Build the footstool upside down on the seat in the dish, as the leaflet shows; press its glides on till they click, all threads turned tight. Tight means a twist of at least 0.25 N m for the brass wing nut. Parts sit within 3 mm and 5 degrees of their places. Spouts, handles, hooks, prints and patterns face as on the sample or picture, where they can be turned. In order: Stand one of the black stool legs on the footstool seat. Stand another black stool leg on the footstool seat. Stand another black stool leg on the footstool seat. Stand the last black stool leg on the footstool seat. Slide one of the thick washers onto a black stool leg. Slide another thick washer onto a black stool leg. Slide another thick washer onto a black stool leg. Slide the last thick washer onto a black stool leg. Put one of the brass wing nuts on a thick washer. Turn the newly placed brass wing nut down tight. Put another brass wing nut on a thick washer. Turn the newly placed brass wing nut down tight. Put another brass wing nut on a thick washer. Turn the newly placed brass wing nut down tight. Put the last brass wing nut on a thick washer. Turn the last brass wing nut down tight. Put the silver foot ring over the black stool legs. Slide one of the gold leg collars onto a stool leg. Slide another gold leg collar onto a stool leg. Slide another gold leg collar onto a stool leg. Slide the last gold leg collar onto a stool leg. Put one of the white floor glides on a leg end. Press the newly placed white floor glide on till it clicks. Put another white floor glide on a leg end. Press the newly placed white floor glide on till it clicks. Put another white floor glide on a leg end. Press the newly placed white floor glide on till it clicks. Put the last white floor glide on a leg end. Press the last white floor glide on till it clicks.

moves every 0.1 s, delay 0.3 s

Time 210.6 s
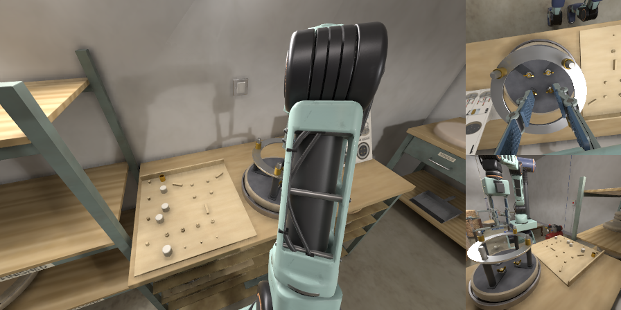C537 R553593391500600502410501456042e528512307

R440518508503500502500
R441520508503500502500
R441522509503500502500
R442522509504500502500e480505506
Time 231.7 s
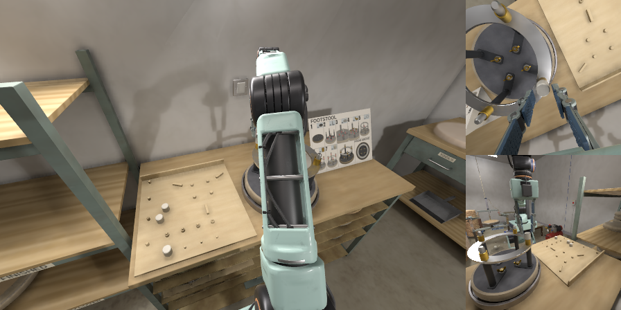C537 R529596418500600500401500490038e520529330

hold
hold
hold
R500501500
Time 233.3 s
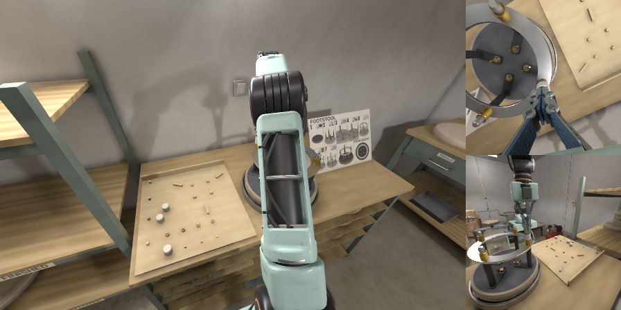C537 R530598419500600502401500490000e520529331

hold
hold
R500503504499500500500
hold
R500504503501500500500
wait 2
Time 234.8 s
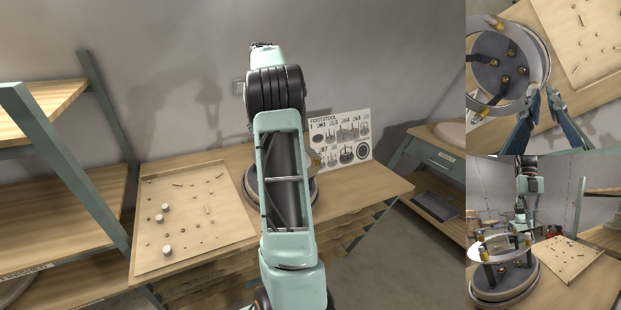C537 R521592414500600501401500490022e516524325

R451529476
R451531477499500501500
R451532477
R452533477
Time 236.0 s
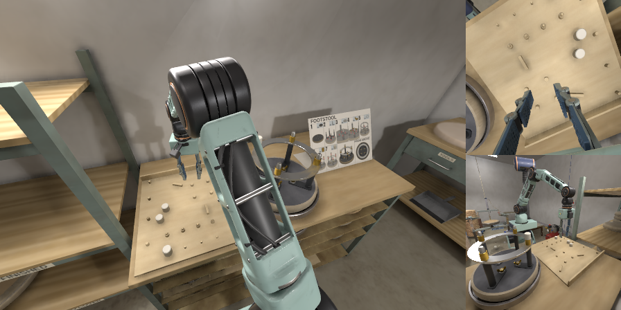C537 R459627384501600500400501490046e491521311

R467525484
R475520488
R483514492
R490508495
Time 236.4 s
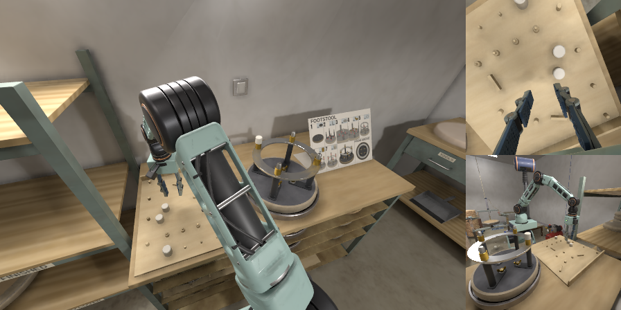C537 R437643374501600500400501490046e480528312

R496503497
R499501499
hold
R500500501
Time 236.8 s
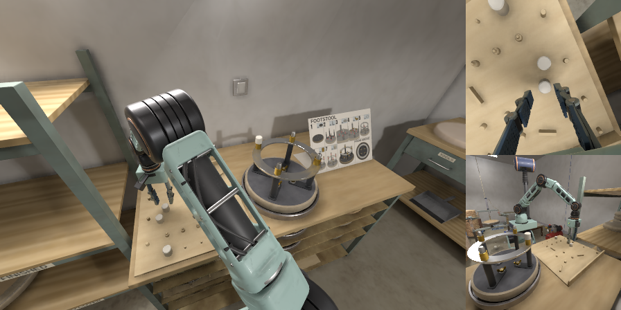C537 R429650370500600500400500490046e475532312

R500500501
R500506501
R499512501
R499514501
R500513501
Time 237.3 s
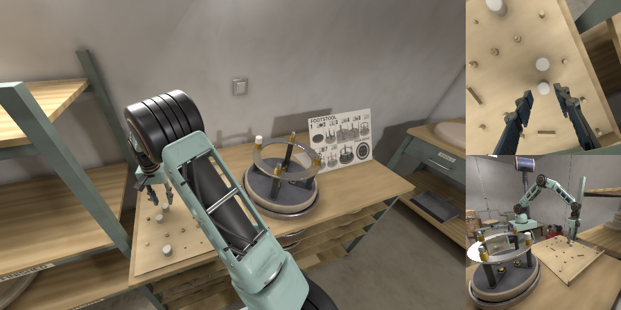C537 R428650370500600500401500490046e475532312

R500510500
R500507500
R500504500
hold
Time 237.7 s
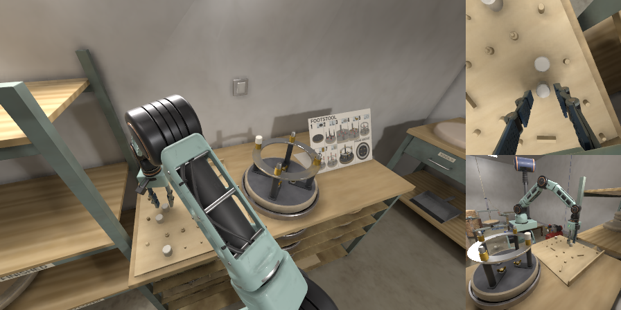C537 R428655371500600500401500490046e473535314

hold
R500500500500500500460
R500500500500500500460
R500500500500500500460
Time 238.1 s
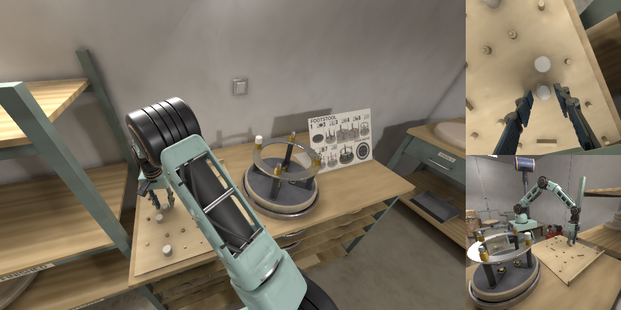C537 R428657371500600500401500490046e473536314

R500500500500500500463
hold
hold
hold
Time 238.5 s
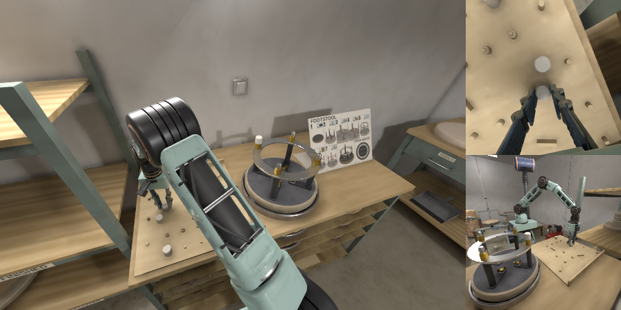C537 R428657371500600500401500490029e473536314

hold
R502489500
R506477500
R520466500
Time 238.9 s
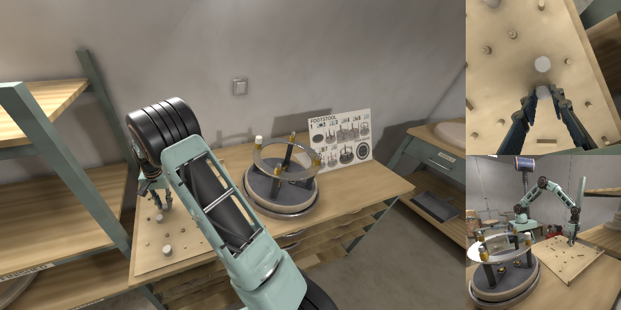C537 R428657371500600500401500490028e473536314

R534462500e524472485
R545461501e529470484
R551464502
R555467502
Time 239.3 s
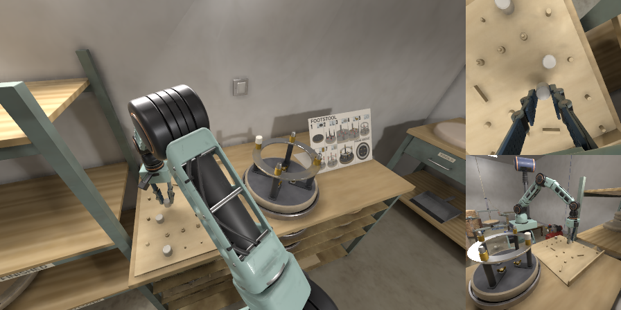C537 R434646371500600500401500490028e477530312

R556469502
R556470503
R557471503
R557471504
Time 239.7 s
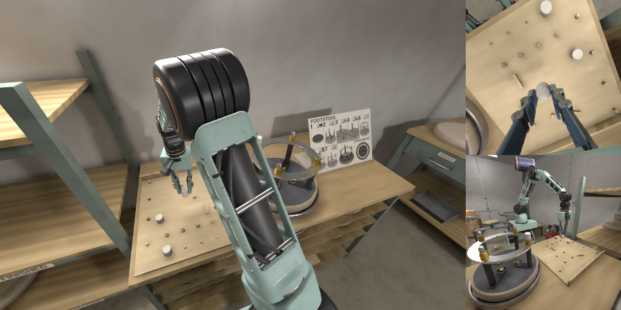C537 R456631371499600500401499490028e491518305

R557471504
R556473503
R557473504
R557473504
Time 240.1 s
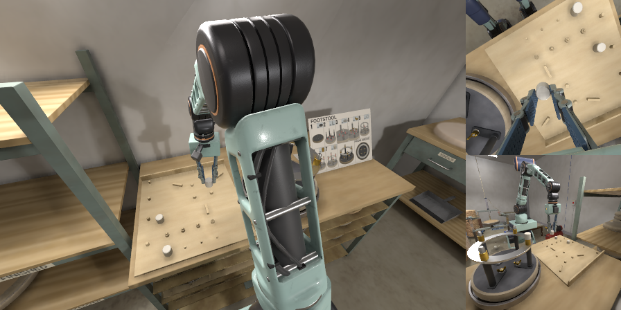C537 R478620372499600500401499490028e504510298

R558473504
R558474504
R558475504
R556477504
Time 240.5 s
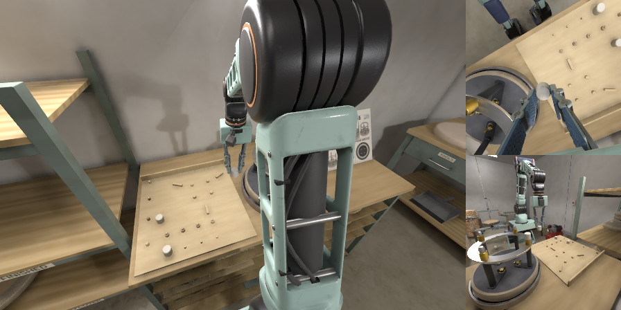C537 R506606374499600500401499490028e514506292

R551480503
R543486502
R534491502
R522496502
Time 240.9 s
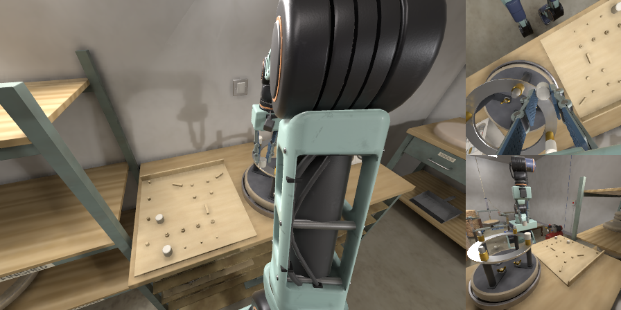C537 R530596375499600500400499490028e520505290

R513500501
R506501500
hold
hold
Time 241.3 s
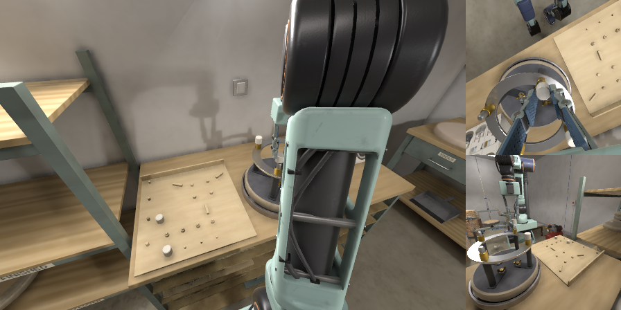C537 R543592376499600499400499490028e522506292

hold
R498503500501500500500
R497507500
R498509500
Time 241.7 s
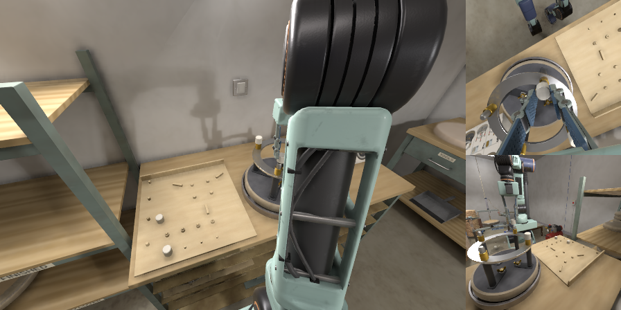C537 R544592376500600499400500490028e523506292

R499509500
R500512500
R500514500
R500511500
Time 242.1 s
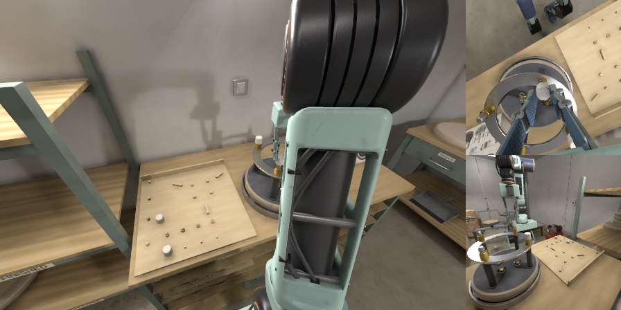C537 R544595376500600500400500490028e523506292

R500505500
R500502500
hold
hold
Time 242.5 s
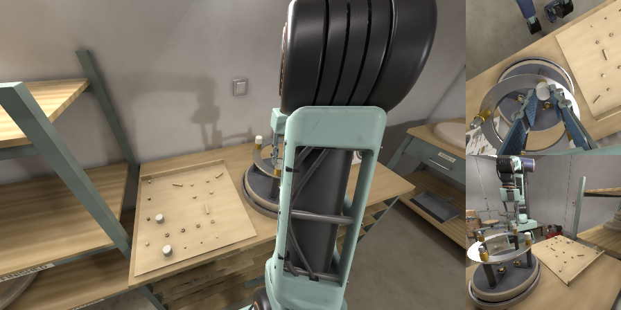C537 R543600376500600500400500490028e522506293

R500502500500500499510
hold
R500501500500500500500
hold
R500496500
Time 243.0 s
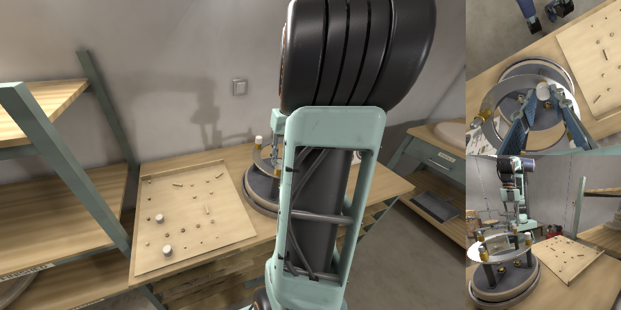C537 R543600376501600500400501490034e522506294

R500490499
R500488499
R500491500
R500496500
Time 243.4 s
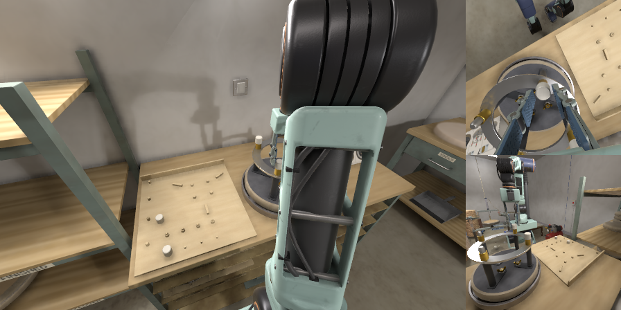C537 R543599376500600500400500490038e522506293

R500500500
R500502500
R500502500499500500462
hold
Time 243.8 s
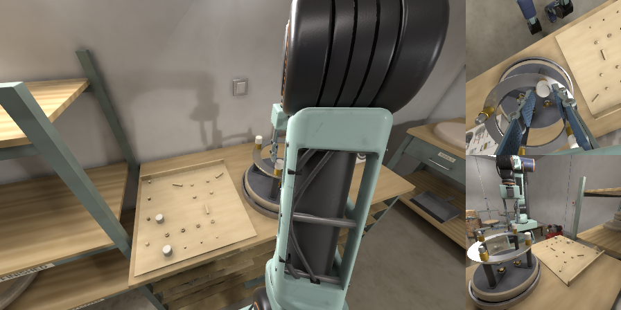C537 R543596376500600500400500490038e522506292

hold
hold
hold
hold
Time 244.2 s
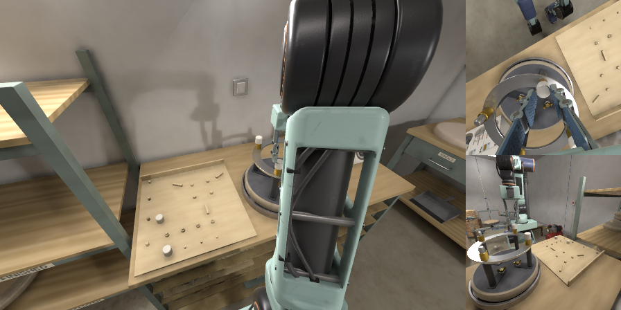C537 R543597376500600499400500490031e522506293

R500502500
R500505500
R500508500
R500509500
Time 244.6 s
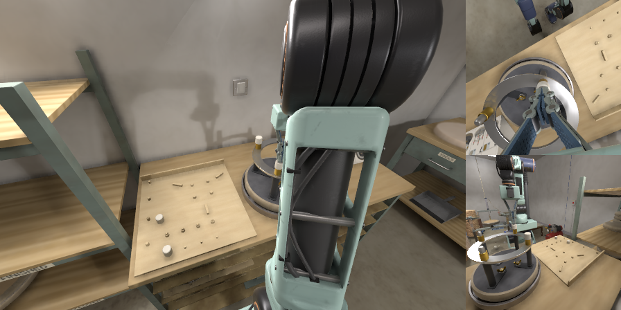C537 R544597376500600500400500490000e522506293

R500512500
R500516500
R500520500
R500521501
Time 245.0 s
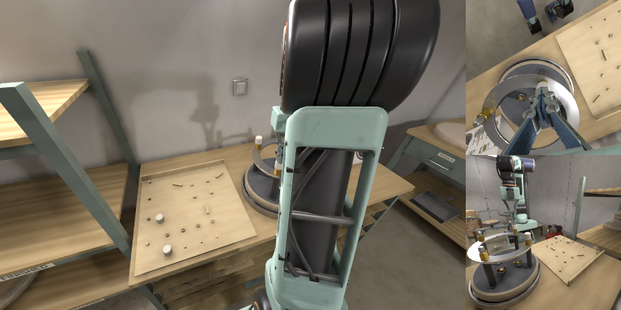C537 R544598376500600500400500490000e522506294

R500522501
hold
hold
R500523501
